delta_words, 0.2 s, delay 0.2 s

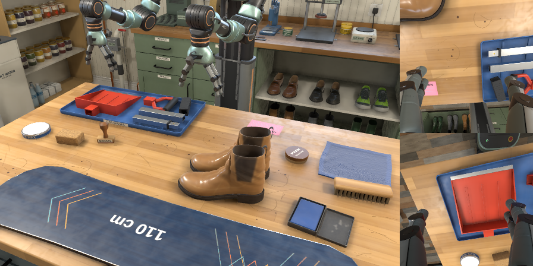R -427 496 1404, -1 100 0, 87 1 -50, 126, tips 0 -75 146, 12 74 147, -12 74 147. L -1 464 1082, -1 100 0, -87 -1 50, 126, tips 0 75 145, 12 -74 147, -12 -74 147. Base. Camera 1550, 0 51 86, 100 0 0

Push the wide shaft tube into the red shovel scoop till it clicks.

R left 11 down 5 away 3 tipright 1 L left 12 away 4 tipright 1 B525417562
